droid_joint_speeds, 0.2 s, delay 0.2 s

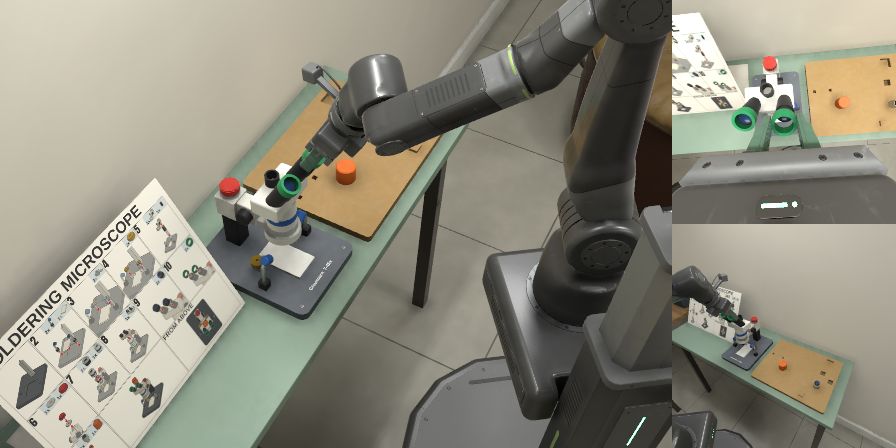R joints -80 15 108 -24 33 44, 249 425 284, 30 39 -87, 80 -60 1, 35. Torso joints 417. Base. Camera -688 505 1236, 63 -8 -77, -13 -99 -1

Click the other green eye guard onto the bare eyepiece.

[0.00, 0.00, 0.00, 0.00, 0.00, 0.00, 0.77, 0.000, 0.000, 0.000, 0.00]
